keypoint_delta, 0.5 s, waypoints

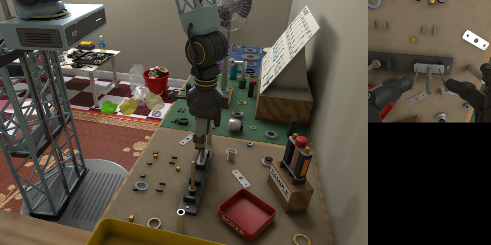R 60 493 681, 1 100 1, 22 -1 97, 55, tips 0 -41 167, 30 99 175, 0 38 167, -30 100 175. Base. Camera 1359, 0 54 84, 100 0 0

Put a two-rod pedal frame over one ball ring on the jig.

R500500500499500495501500506t500497506i500501500m500504506r500500500 B500500500
